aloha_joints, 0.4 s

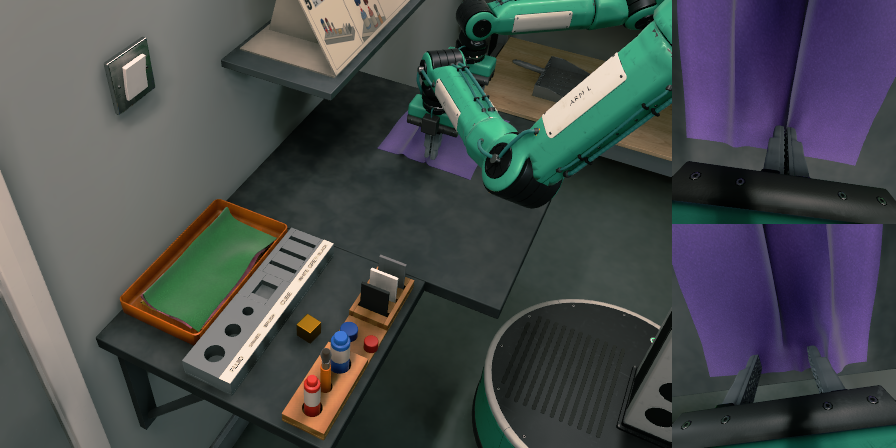R joints 22 23 -43 88 31 -90 -53, 519 -170 26, -1 0 -100, 100 3 -1, 56. L joints 29 10 -58 77 30 -86 -38, 516 17 9, 0 -1 -100, -100 -2 0, 2. Torso joints 845. Base. Camera 146 1187 947, 33 -64 -69, -88 -47 2
[0.513, 0.167, -1.010, 1.344, 0.519, -1.507, -0.663, 0.02, 0.377, 0.395, -0.759, 1.539, 0.537, -1.569, -0.931, 0.51, 0.845, 0.000, 0.000, 0.000]

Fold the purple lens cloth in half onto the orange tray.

[0.513, 0.166, -1.009, 1.343, 0.520, -1.506, -0.663, 0.01, 0.390, 0.380, -0.763, 1.491, 0.528, -1.549, -0.937, 0.48, 0.845, 0.000, 0.000, 0.000]
